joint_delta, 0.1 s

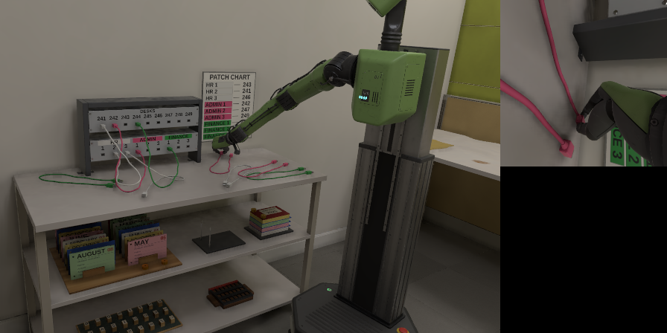R joints -33 61 47 -34 59, 67 -827 768, -58 -49 -65, 64 -77 1, 2, tips 14 34 123, 16 59 125, 6 44 68, -10 40 61. Torso joints 705. Base. Camera 1410 769 1352, -67 -68 -30, -73 68 7

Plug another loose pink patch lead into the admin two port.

R433531555474567498t505531485i507468483m500500497r500501497 B500500500
